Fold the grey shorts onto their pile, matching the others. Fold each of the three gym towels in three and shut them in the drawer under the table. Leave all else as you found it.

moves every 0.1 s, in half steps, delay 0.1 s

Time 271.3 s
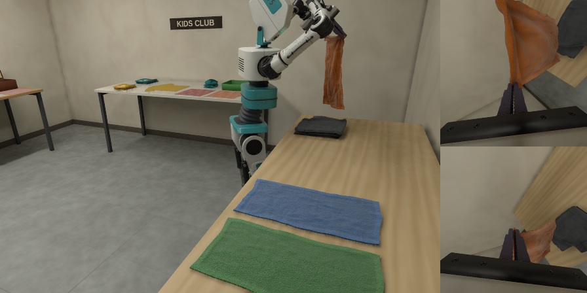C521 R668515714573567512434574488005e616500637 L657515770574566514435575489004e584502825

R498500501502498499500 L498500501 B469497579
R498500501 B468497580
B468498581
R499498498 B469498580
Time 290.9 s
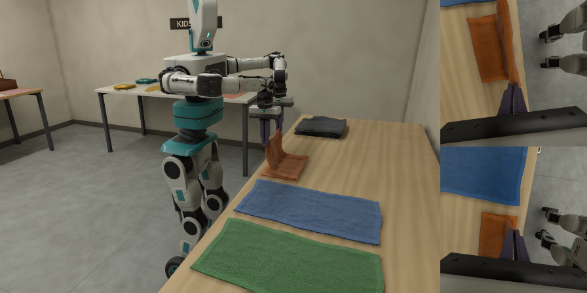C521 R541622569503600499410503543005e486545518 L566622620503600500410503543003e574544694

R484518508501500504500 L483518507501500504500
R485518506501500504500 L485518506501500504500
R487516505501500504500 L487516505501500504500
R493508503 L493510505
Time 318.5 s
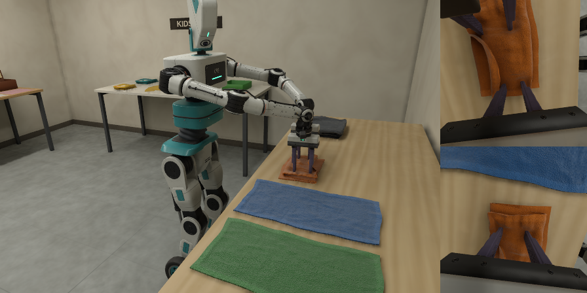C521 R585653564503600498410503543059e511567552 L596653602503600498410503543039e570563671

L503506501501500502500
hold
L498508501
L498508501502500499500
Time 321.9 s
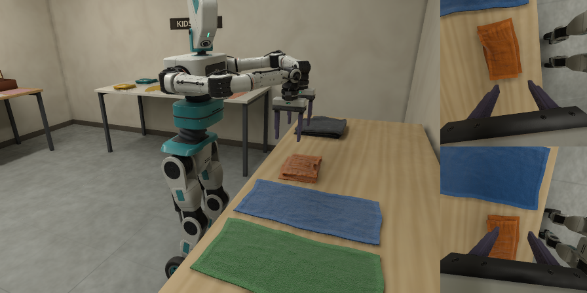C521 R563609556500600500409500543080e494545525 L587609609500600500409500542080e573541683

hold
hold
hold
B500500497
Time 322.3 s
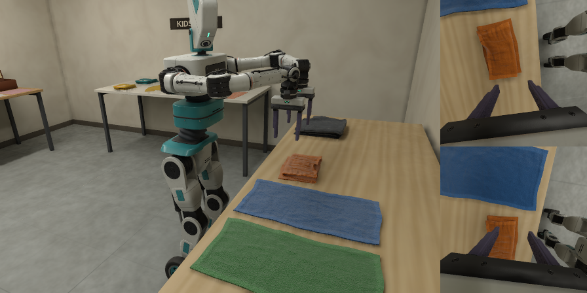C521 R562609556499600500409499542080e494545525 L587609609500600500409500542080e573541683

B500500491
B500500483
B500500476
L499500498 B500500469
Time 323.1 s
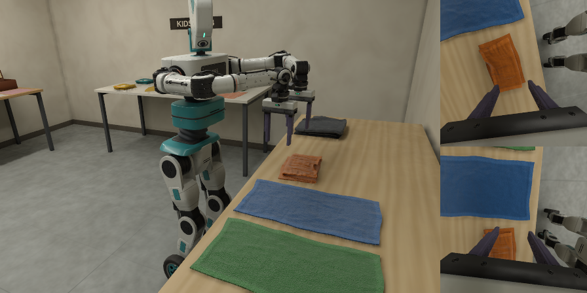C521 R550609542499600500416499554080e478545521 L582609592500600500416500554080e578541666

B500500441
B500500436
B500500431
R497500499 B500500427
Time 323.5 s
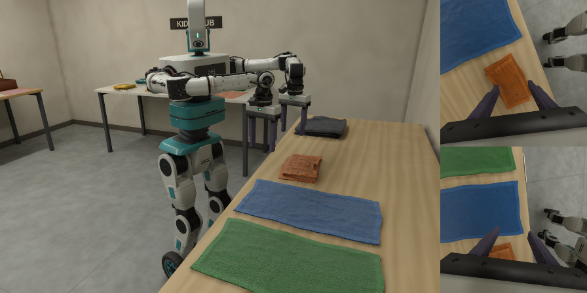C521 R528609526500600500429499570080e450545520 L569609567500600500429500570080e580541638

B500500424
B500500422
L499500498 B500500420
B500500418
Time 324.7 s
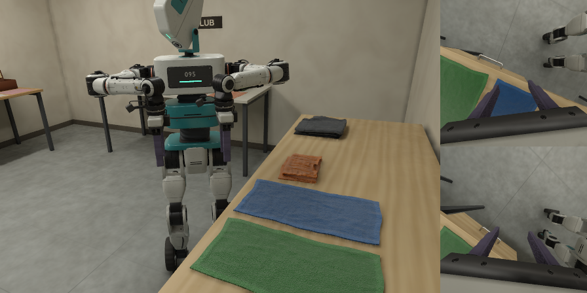C521 R431609509500600501495499600080e369545557 L490609512500600500495500600080e546541556

B500500429
B500500433
B500500437
L502500499 B500500441
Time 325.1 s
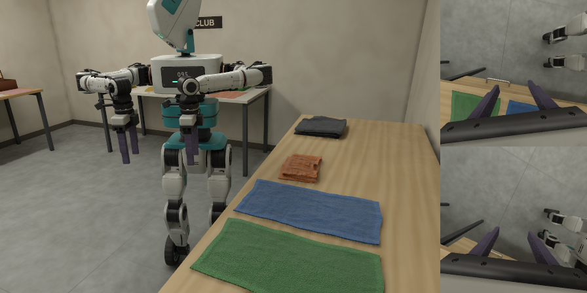C521 R407609516500600501514499599080e357545572 L465609508500600500514500599080e531541543

R502500499 B500500447
B500500453
B500500459
B500500465
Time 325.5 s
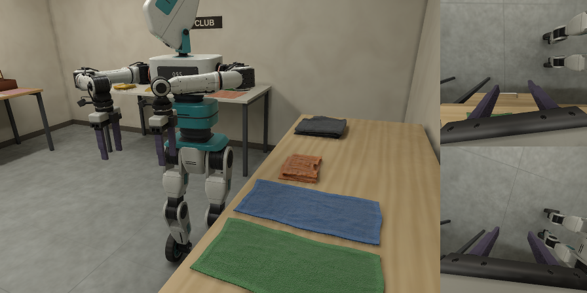C521 R387609526500600501530499595080e347545590 L443609509501600500530500595080e514541532

B500500471
R502500499 L502500499 B500500478
B500500485
L502500499 B500500492
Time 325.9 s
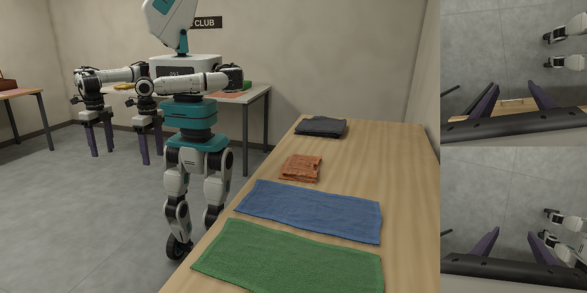C521 R377609533500600501539499592080e343545600 L431609510500600500539500592080e504541528

R502500499 B502500497
B509500500
B519500500
B531500500
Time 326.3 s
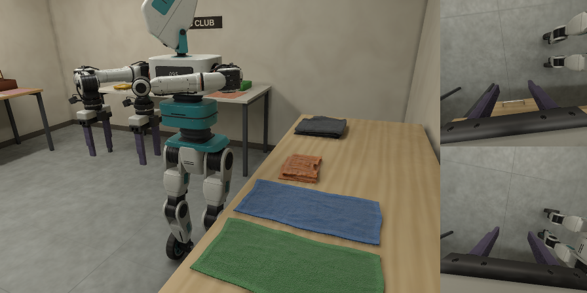C521 R375608532500600500540500592080e341545598 L428608509500600500540500592080e501541524

B541500500
B549500500
B556500500
B561500500
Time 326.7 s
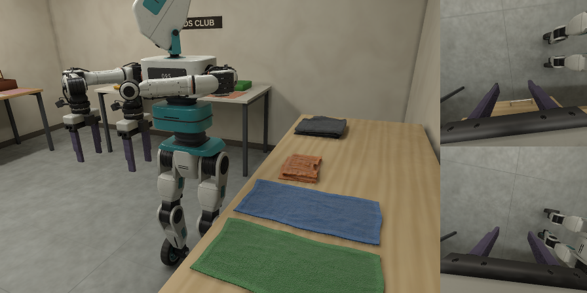C521 R366609515500600500540500592080e332545579 L420609492500600500540500592080e492541505

B565500499
B566500499
B565500500
B563500500
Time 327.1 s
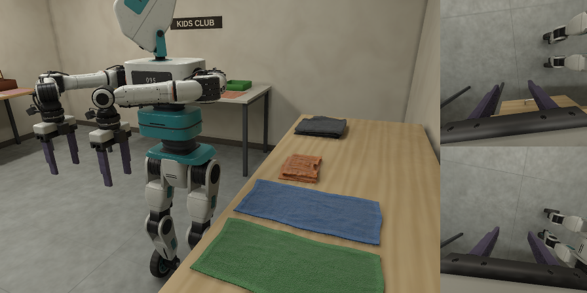C521 R355609493500600501540499592080e323545560 L409609469500600500540500592080e482541485

B560500500
B554500500
B546500500
B537500500
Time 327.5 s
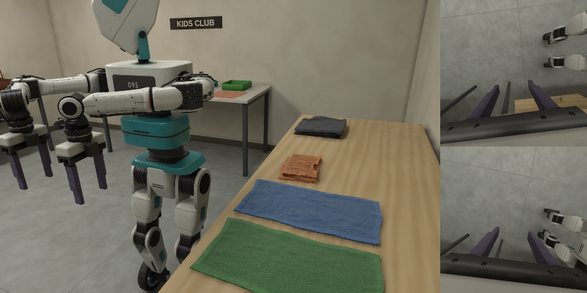C521 R343609466500600501540499592080e309545532 L397609443500600500540500592080e469541457

B528500500
B518500500
hold
B501500503
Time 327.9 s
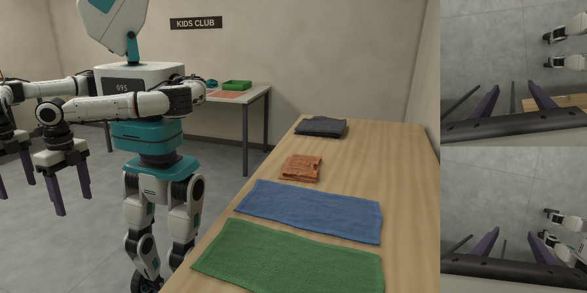C521 R338609457500600501540499592080e306545524 L392609433500600500540500592080e465541450

B501500509
B504500515
B507500522
L502502499 B509500528
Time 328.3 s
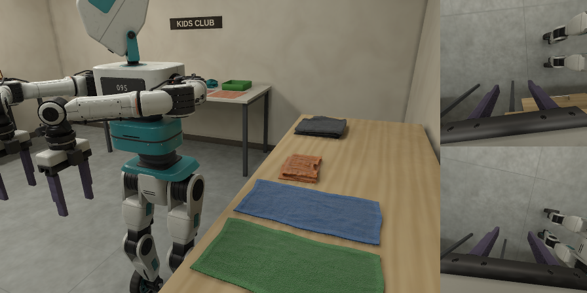C521 R341609455500600501538499593080e307545521 L395609432500600500538500593080e468541450

R502500499 B510500534
L502500499 B511500540
B512501545
L502500499 B514501550
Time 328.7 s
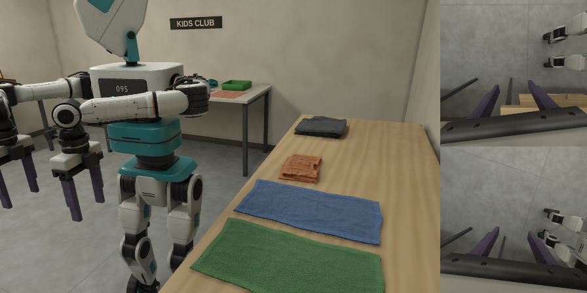C521 R351609443500600501528499596080e310545506 L407609427500600500528500596080e478541452

B516501555
B517501560
R501500497 B517501565
L502500499 B518501569
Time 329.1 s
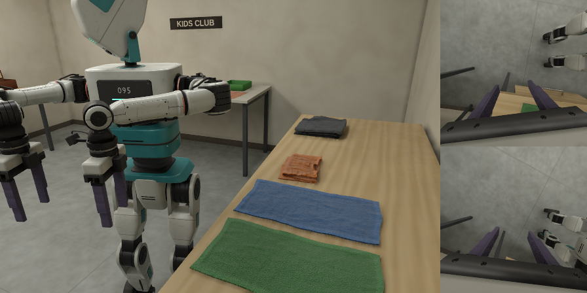C521 R369609427500600501512499599080e319545482 L428609420500600500512500599080e493541456

B520501572
B521501575
B521502578
B522502580
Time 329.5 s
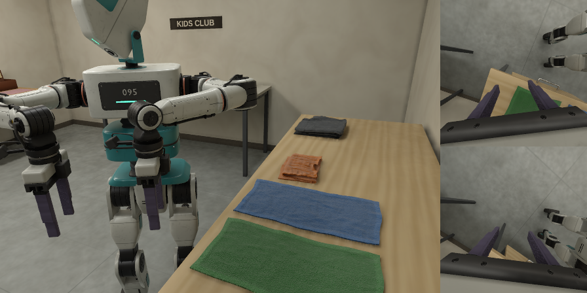C521 R402609409500600501487499599080e343545446 L460609417500600500487500599080e517541470

B523502582
B523502583
L500500500 B523502584
R501500502 B523501585
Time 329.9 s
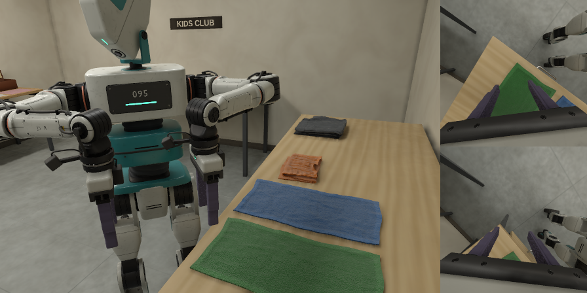C521 R438609399500600501463499593080e372545421 L493609422500600500463500593080e535541488

B523501585
B523502584
B522502582
L501500502 B522502581
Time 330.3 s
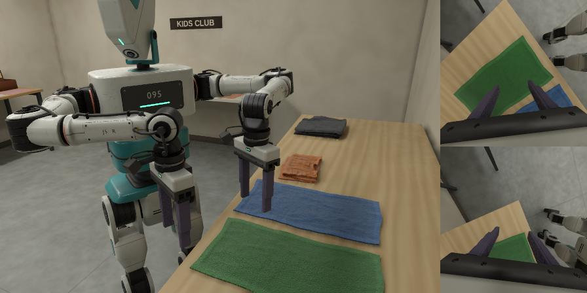C521 R472609399499600501443499582080e398545407 L520609433500600500443500582080e544541504

B522502579
B521501576
B520501573
B519501570
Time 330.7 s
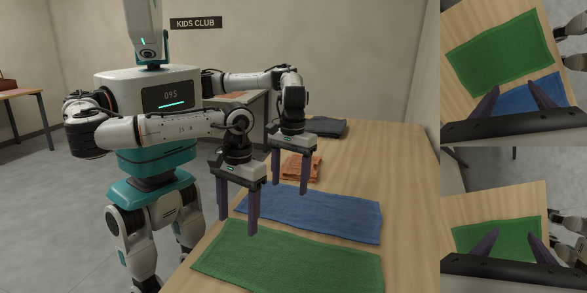C521 R511609409499600500423499564080e441545396 L548609454500600500423500564080e553541532

B518501567
B517501563
B516501558
L499500498 B515501553
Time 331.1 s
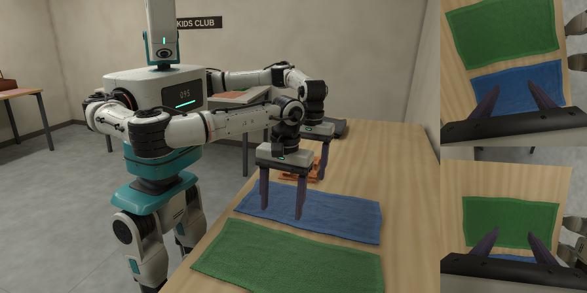C521 R537609422499600500412499547080e471545396 L565609475500600500412500547080e554541551

B513501547
R499500498 B511501542
B510500537
B509500531
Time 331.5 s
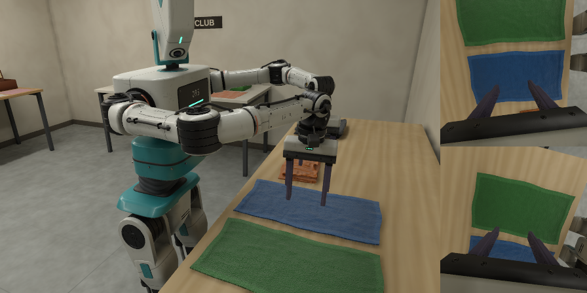C521 R552609434499600500407499536080e487545398 L573609489500600500407500536080e553541561

L499500498 B507500524
R499500498 B505500518
R497498499 L499498498 B503500512
B501500506
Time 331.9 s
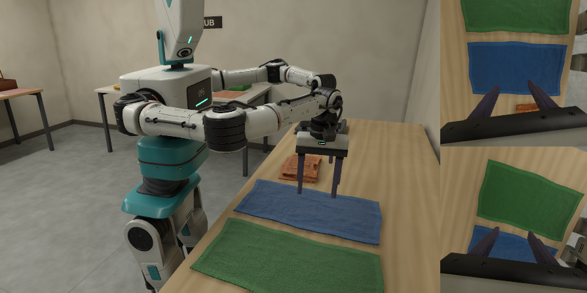C521 R561609442499600500404499528080e499545401 L578609498500600500404500528080e552541569

hold
hold
hold
hold
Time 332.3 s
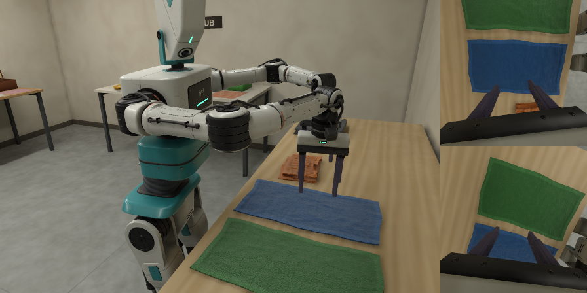C521 R562609442499600500404499527080e499545401 L578609499500600500404500527080e552541569

R508512510500502500464 L511512506500502500464
R516526519499504498500 L524526512500504500500
R523538527499506498500 L534538517500506500500
R527542530500508500500 L538542520500508500500
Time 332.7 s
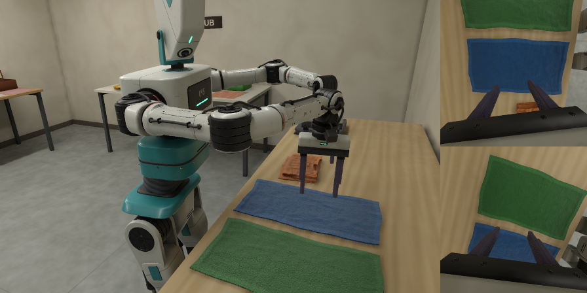C521 R563611444500600500404500528068e501547403 L580611500500600500404500529079e552542569

R528546532500510500500 L540548521500510500500
R529550536500510500500 L545552521499510498500
R531554535500508500500 L545554521499508498500
R530556533499508498500 L544554519500508500500
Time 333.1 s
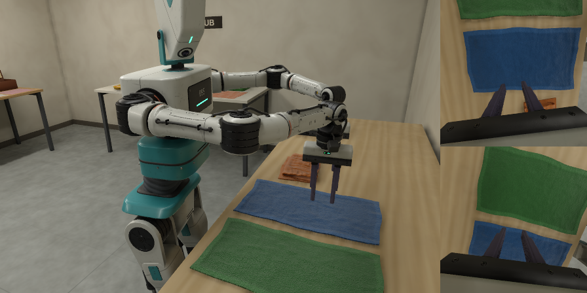C521 R570623452499600500407499536044e508553414 L590623505500600500407500536044e552549569

R528556532499508498500 L540556519500508500500
R524556529501508497500 L534556517499508498500
R520554524502506499500 L529554514499506498500
R517550517499504498500 L523550510
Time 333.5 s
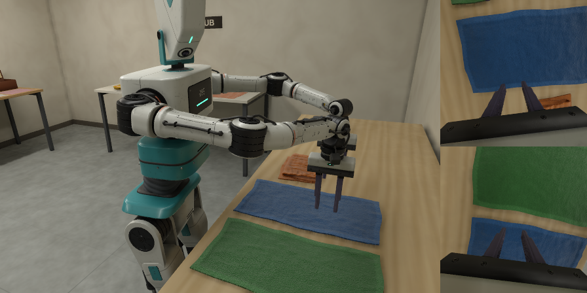C521 R575634458500600500409500541044e510559422 L598634508500600500409500541044e552554567

R513546510499502498500e506516528 L515546505500502500500
R508544505 L508544503
R505538502 L504538499
R503534501 L504534499
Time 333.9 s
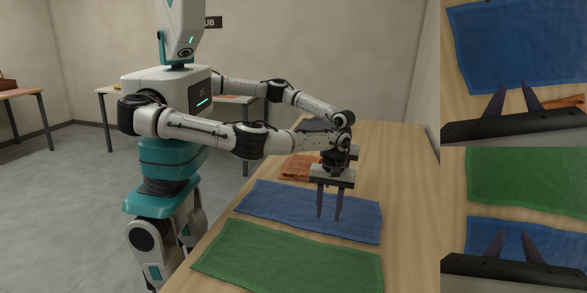C521 R578645461500600500409500543044e512564430 L601645510499600500410499543044e551561563

R502528499 L503528501
R500524500 L501524502
R501518502 L500518500
R501514502 L501514497
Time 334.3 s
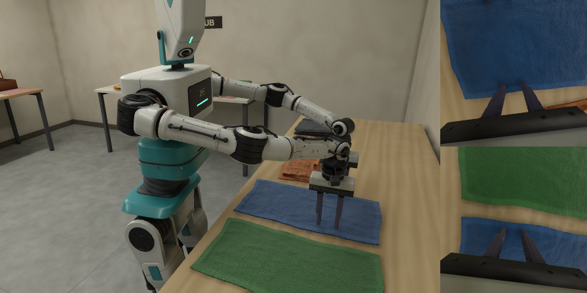C521 R579651461500600500409500542044e512567431 L602651510499600500410499543044e551564561

R502508499 L502508499
L500502500
hold
hold
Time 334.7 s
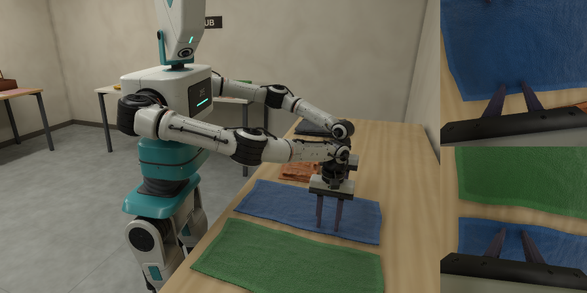C521 R579653461500600500409500542044e512568432 L602653510499600500410500543044e551564561

L500500500
R500502500 L500502500
R500504500 L500506500
L500506500
R500504500 L500506500
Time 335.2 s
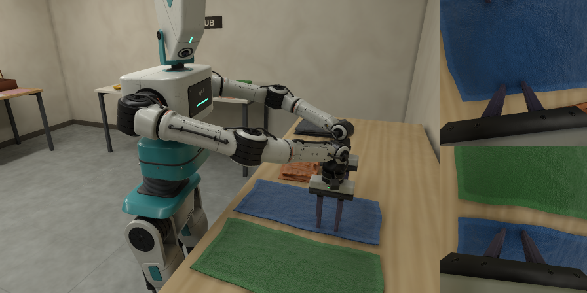C521 R579653461500600500409500542044e512568432 L602654510499600500410500543044e551565560

L500506500
R500504500 L500508500
L500508500
R500504500
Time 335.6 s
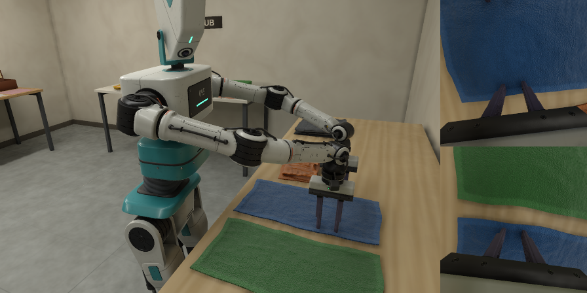C521 R579654461500600500409500542044e512568432 L602654510500600500409500542044e551565560

R500504500 L500508500
R500506500
R500506500
R500506500
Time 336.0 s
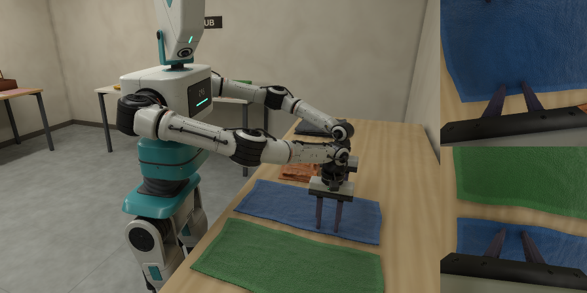C521 R579654461500600500409500542043e511569433 L602654510500600500409500542044e551565560

hold
R500506500
hold
hold
R500506500501500502497 L500508500500500500497
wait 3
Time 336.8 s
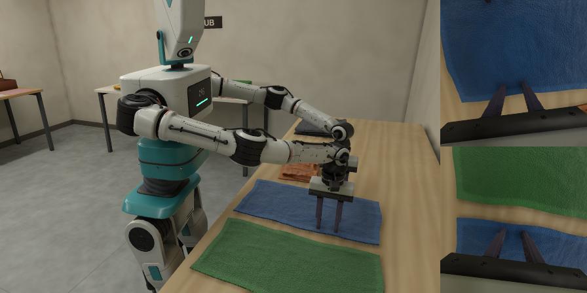C521 R579654461500600500409500542041e512569433 L602654510500600500409500542044e551566560

R500506500500500500497 L498508501500500500497
hold
R500506500500500500497 L498508501500500500497
hold
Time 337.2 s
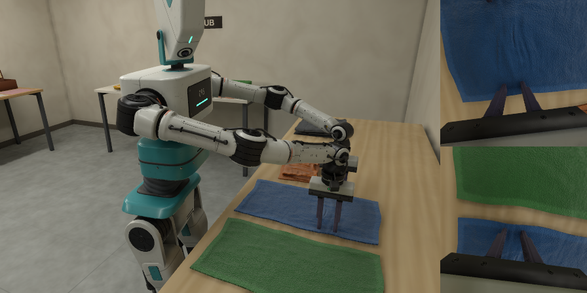C521 R579654461500600500409500542035e512569433 L602654510500600500409500542036e551565560

R500506500500500500497 L500510500500500500497
hold
R500506500501500502497 L500508500501500502497
hold
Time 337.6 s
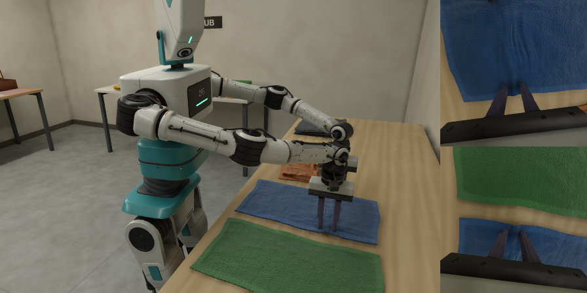C521 R579654461500600500409500542030e512569433 L602654510500600500409500542030e551565560

R500506500500502500497 L500508500500500500497
hold
R500508500500500500497 L498508501500502500497
hold
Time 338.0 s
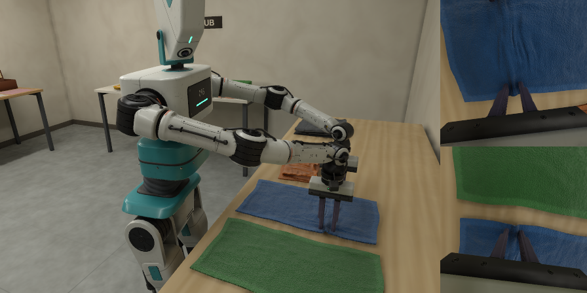C521 R579654461501600500410501543025e512569433 L602654510500600500410500543025e551565560

R500506500501500502497 L501508502500500500497
hold
R499508498500500500497 L501510502500500500497
hold
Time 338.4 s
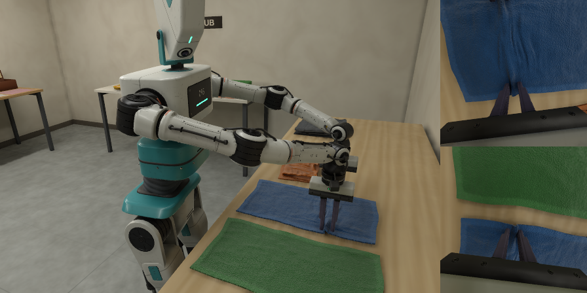C521 R579654461500600500410500543019e512569433 L602654510500600500410500543020e551565560

R499506498501500502497 L499508503501500502497
hold
R498508501500500500497 L500510500500500500497
hold
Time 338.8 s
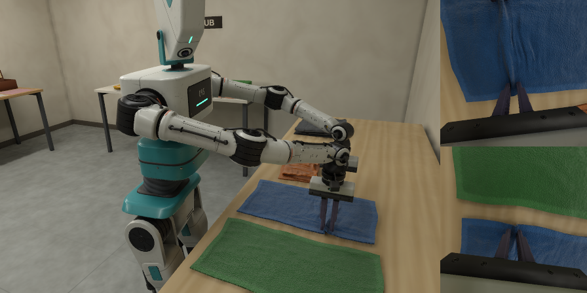C521 R579654461501600500409500542015e512569433 L602654510500600500410500543015e551565560

R499508498501500502497 L498508501500500500497
hold
R500508500498500501497 L501510502501500502497
hold
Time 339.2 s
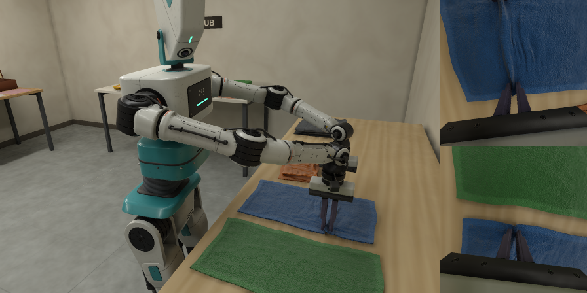C521 R579654461500600500409500542012e512569433 L602654510500600500410500543012e551566560

R500508500500500500497 L501508502500500500497
hold
R499506498 L500510500
hold
